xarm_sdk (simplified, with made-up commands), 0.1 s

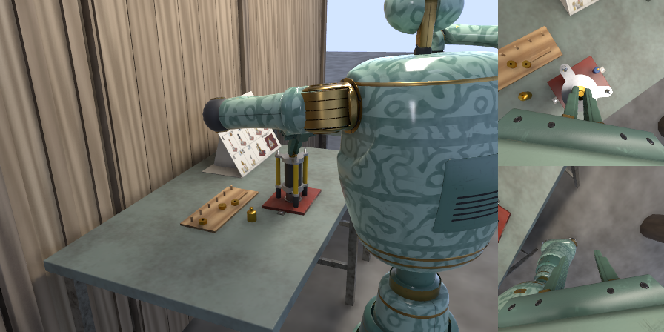R 421 -327 333, -1 0 -100, 17 -99 0, 48. L 470 146 193, 43 2 -90, 5 -100 0, 11. Base. Camera -775 661 654, 90 -26 -36, -29 -96 -4
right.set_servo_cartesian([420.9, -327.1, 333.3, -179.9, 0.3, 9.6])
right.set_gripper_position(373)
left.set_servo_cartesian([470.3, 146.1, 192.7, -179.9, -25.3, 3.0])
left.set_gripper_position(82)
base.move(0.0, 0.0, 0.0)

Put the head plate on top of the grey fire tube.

right.set_servo_cartesian([420.8, -327.2, 333.3, -179.9, 0.3, 9.6])
left.set_servo_cartesian([470.1, 146.4, 192.4, -179.8, -25.1, 3.0])
left.set_gripper_position(0)
base.move(0.1, -0.1, 0.0)
